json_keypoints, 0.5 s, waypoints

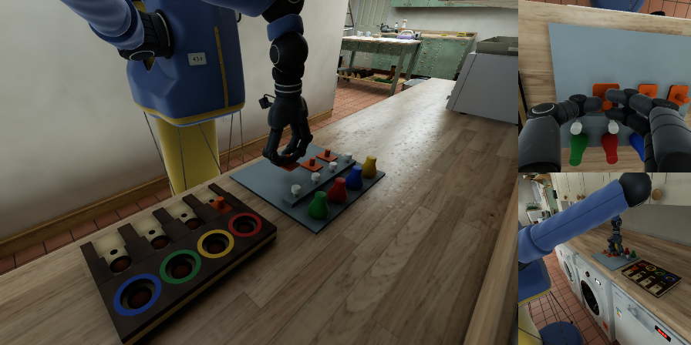R 704 -117 979, 0 8 -100, -5 100 8, 2, tips 0 -14 158, 15 10 160, -15 11 160. Camera 1090 -551 1310, -63 55 -54, 65 76 1
{"arm": {"points": [705.1, -126.6, 1098.1, 705.0, -128.3, 977.6, 704.0, -105.9, 979.4], "thumb": [0.0, -14.2, 158.2], "index": [15.2, 10.2, 159.7], "middle": [-15.2, 11.4, 159.9]}}

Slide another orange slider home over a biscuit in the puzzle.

{"arm": {"points": [663.8, -239.3, 1110.9, 663.3, -239.9, 990.5, 662.3, -220.0, 992.0], "thumb": [0.0, -10.0, 156.2], "index": [15.2, 7.8, 158.8], "middle": [-15.2, 7.9, 158.4]}}
